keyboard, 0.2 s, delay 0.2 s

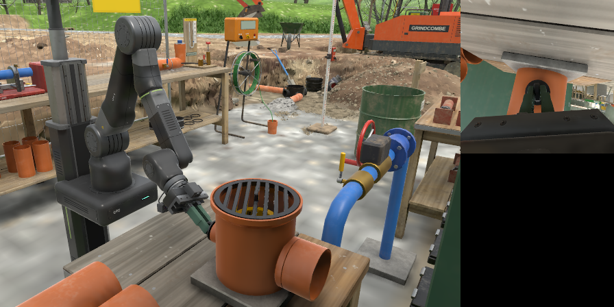R -51 490 793, 62 49 -62, 57 26 78, 11. Base. Camera 577, 0 35 94, 100 -1 0

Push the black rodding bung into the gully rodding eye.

> d6 r1 s4 x10 B -1 0 0.0
